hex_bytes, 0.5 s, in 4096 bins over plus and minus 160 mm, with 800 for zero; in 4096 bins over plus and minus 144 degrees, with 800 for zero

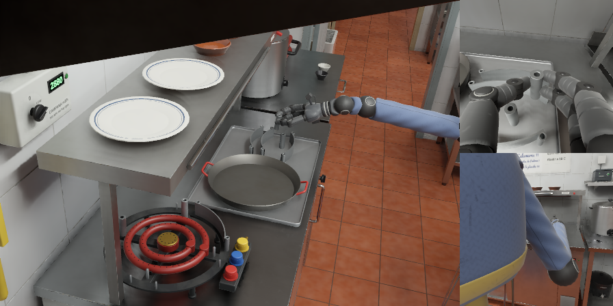R 264 957 1894, -90 39 20, 21 -1 98, 15, tips 0 -20 176, 15 18 178, -15 17 178. Base. Camera 1070, 3 51 86, 100 -5 0

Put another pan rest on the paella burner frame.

B1E1A48748437DD7BDFEF800800800800800800800800800800800800
